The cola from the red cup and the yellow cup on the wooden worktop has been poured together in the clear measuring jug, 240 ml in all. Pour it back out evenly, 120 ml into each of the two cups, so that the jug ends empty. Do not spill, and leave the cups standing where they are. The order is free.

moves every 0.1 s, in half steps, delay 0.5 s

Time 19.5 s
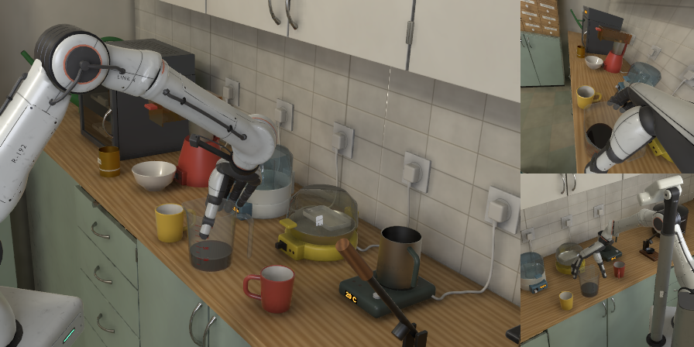C521 R477672617466594501503500600136t521485675i530648677m505649678r482649673l460646647e426564532

R496498501501464502500
R496498501498466501500
R496498500498466501500
R497498499500464500500
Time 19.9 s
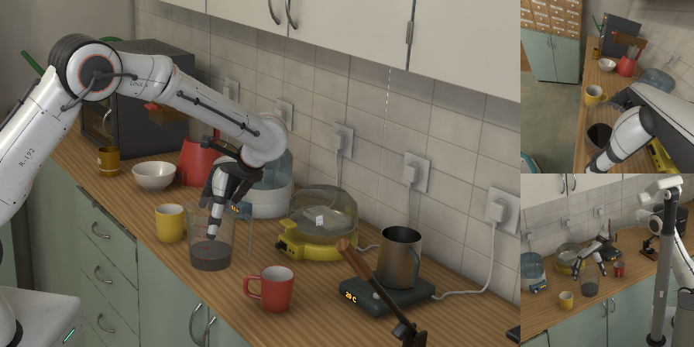C521 R477672617467594494481500598136t521485675i530648677m505649678r482649673l460646647e431569536

R497500499500464500500
R496498501498466501500
R496498501498470501500
R496498500498474501500
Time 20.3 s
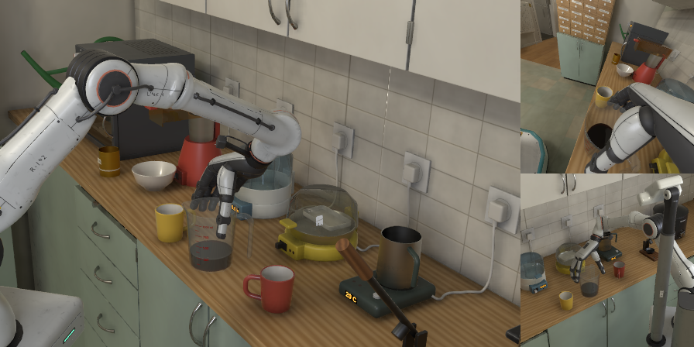C521 R477672617470594485455500589136t521485675i530648677m505649678r482649673l460646647e436577542

R496498500498480501500
R496500500498486501500
R497500499500492500500
R499498498500496500500
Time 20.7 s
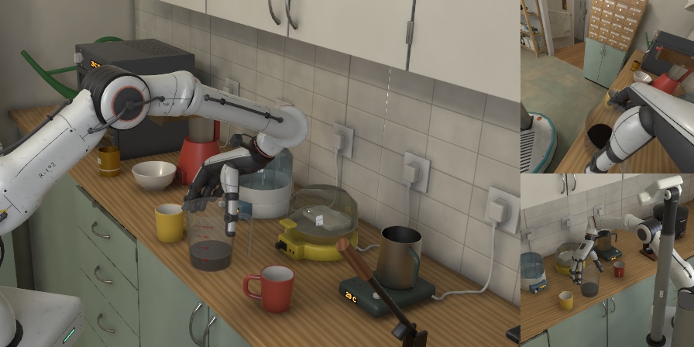C521 R477672616475594478433500575136t521485675i530648677m505649678r482649673l460646647e440585547

hold
hold
R500498500500504500500t500501500i500503499m500497500r500497500l500498501
R501498502500506500500t500506501m500491500r500491500l500493504
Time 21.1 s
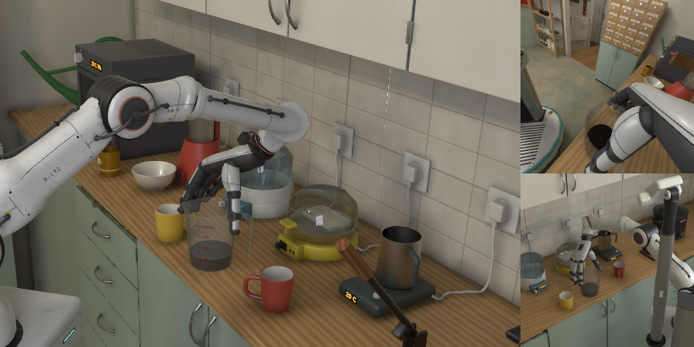C521 R477672616478594475425500566136t521485675i530648677m505649678r482649673l460646647e441589550

R501498504500506500500t500510501m500487500r500488500l500490505
R502498506500508500500t500514501m500487500r500488500l500490505
Rt500513500m500487500r500488500l500491504
R500498500t500498500m500488500r500488500l500491503
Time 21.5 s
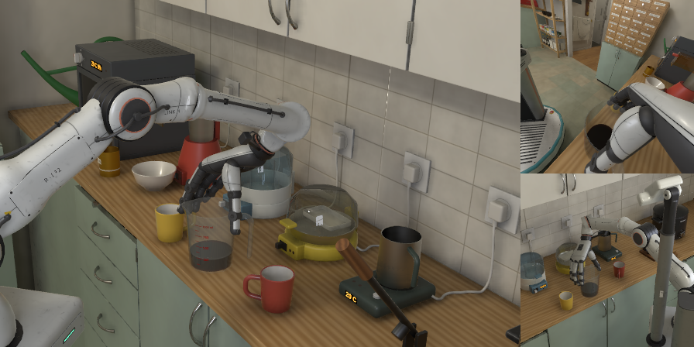C521 R477672617477594475425500566136t521486675i530648677m505648678r482648673l461645647e441590550

Rt500504501i500497501m500499500r500504500l500506498
Rt500518502i499491503m500498500
Rt501535501i499485504m500496500
Rt500533500i499485504m500491500
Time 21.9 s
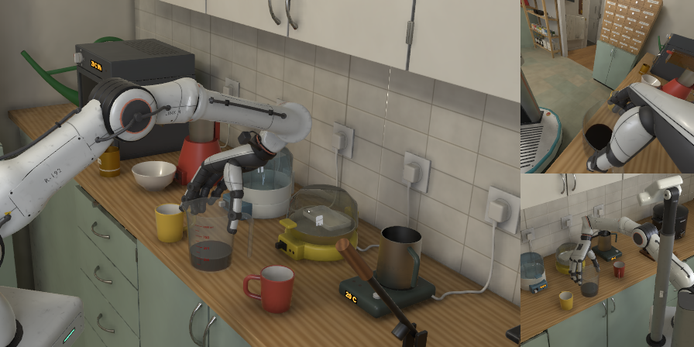C521 R478672618476594475429500570122t521499677i530651676m506633678r482633673l461632653e441590550

Rt501530499i500483504m500485499r500499500l500500501
Rr500497500l500498501
hold
hold
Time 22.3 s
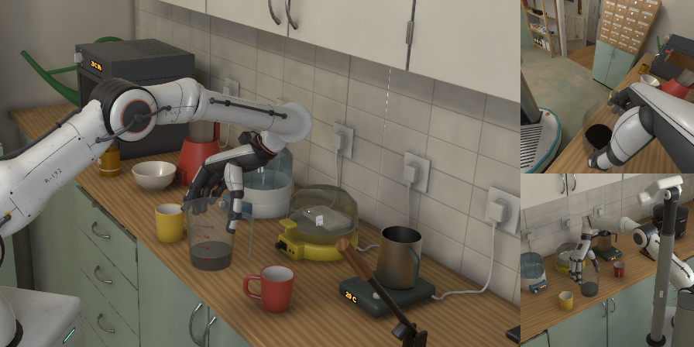C521 R478672618476594476429500570115t522504677i530646677m505634678r482636673l460637651e442590550

R496486500503500497500
R492476501505502492500
R489468504503504486500
R486468509498506484500
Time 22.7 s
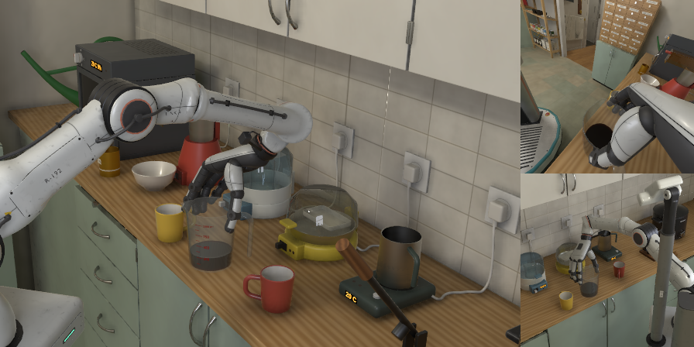C521 R478672618476594476429500570114t521504677i530645678m505633678r482634673l461634652e442590550

R483470517494510479500
R480474522492512473500
R477478525491512469500
R477482525490512467500
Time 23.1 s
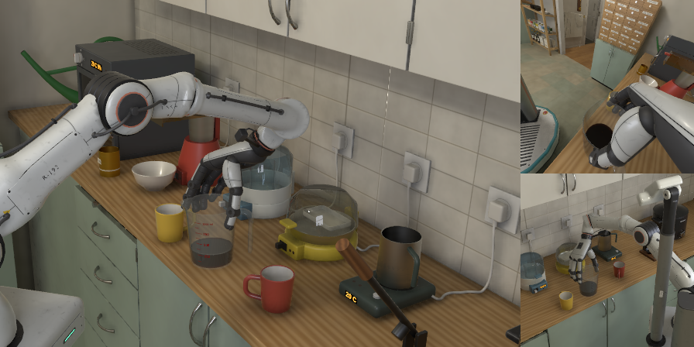C521 R477669619480596478430502571114t521504677i530645678m505633678r482634673l461633653e438584549

R476486526488512468500
R476488528488514468500
R476492528488514468500
R476492528486512469500
